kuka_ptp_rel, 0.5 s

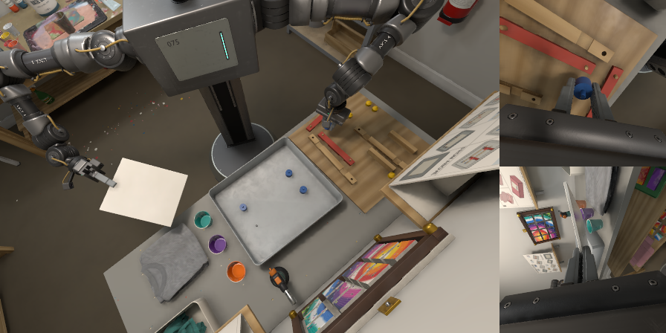R joints 49 101 -99 114 18 33 -33, 384 -450 199, 63 71 -31, -14 -29 -95, 3. L joints 93 69 -117 136 -72 -16 -79, 319 401 91, 0 1 -100, -80 -61 0, 26. Torso joints 773. Base. Camera 757 89 915, -39 -4 -92, 22 97 -14

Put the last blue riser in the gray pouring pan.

R: PTP_REL {A1 0.03, A2 -0.07, A3 0.00, A4 -0.08, A5 -0.03, A6 0.00, A7 0.03}
R: GRIP(0.2)
L: PTP_REL {A1 4.47, A2 -20.50, A3 0.32, A4 -6.67, A5 1.81, A6 6.99, A7 18.11}
L: GRIP(0.0)
